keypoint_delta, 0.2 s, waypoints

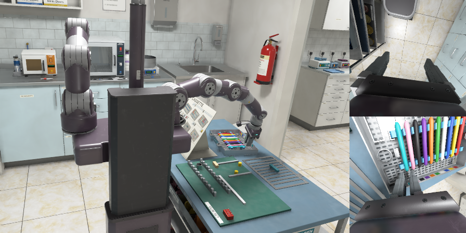R 473 725 1529, -5 95 30, -17 -31 94, 15. L -418 577 1362, 0 100 0, -93 0 -36, 94. Base. Camera 776, 2 36 93, 100 -7 0

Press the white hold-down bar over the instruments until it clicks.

R496466482501501491507504493 L500500499500500501500499501 B500500500
